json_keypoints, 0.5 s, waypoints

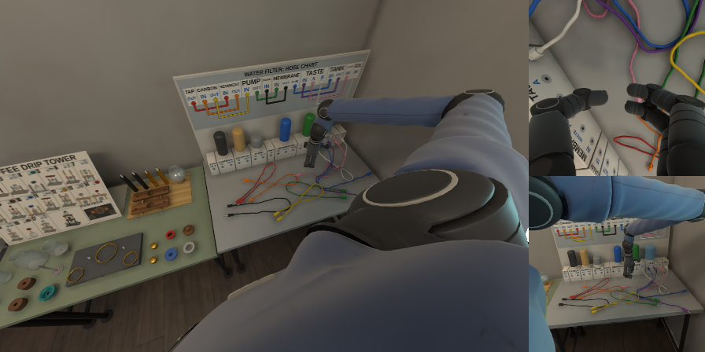R 583 -687 102, 12 -9 -99, -70 70 -15, 26, tips 0 -25 158, 15 24 160, -15 24 160. Base. Head -34 52. Camera 116 -53 904, 51 -35 -79, -57 -82 0
{"arm": {"points": [569.2, -675.7, 221.2, 599.3, -702.7, 105.9, 567.1, -670.8, 99.1], "thumb": [0.0, -24.7, 158.3], "index": [15.2, 23.8, 159.7], "middle": [-15.2, 23.5, 160.0]}, "base": [0.0, 0.0, 0.000], "head": [-0.601, 0.901]}

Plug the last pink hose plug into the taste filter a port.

{"arm": {"points": [575.1, -639.7, 169.8, 600.7, -643.4, 50.4, 556.1, -633.8, 49.2], "thumb": [0.0, -25.1, 158.1], "index": [15.2, 23.8, 159.6], "middle": [-15.2, 23.8, 160.2]}}
